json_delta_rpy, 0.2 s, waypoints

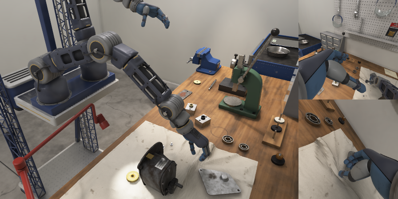R 912 -42 52, 4 0 -100, 100 9 4, 21, tips 13 23 105, 18 57 105, 3 56 105, -10 57 102. L 612 122 458, 62 -56 -55, -67 -74 1, 81, tips 13 10 103, 18 -89 104, 3 -89 105, -11 -90 102. Camera 1123 -674 704, -48 70 -54, 83 56 -1

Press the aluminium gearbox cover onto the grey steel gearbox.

{"right": {"position": {"x": 18.7, "y": 3.9, "z": 1.8}, "rotation": {"roll": 0.3, "pitch": 1.4, "yaw": 2.0}, "grip": 0.39, "thumb": {"thumb_x": 0.0, "thumb_y": -8.0, "thumb_z": 0.0}, "index": {"index_x": 0.0, "index_y": 7.0, "index_z": 0.0}, "middle": {"middle_x": 0.0, "middle_y": 8.0, "middle_z": 0.0}, "ring": {"ring_x": 0.0, "ring_y": 8.0, "ring_z": 0.0}}, "left": {"position": {"x": -0.2, "y": 0.1, "z": 0.1}, "rotation": {"roll": 0.0, "pitch": -0.1, "yaw": 0.0}}}
